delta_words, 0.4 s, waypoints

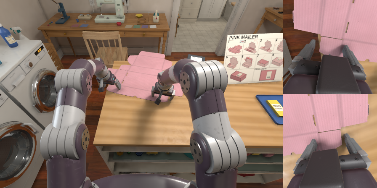R 123 604 545, 6 93 35, 97 3 -24, 94. L -186 605 631, 13 94 33, 96 -4 -27, 94. Base. Head 0 47. Camera 1482, 0 73 68, 100 0 0

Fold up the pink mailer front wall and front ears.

R left 4 down 4 tipaway 0 L right 1 down 2 near 1 cw 1 tipright 1 open 1 B500500500 E500500
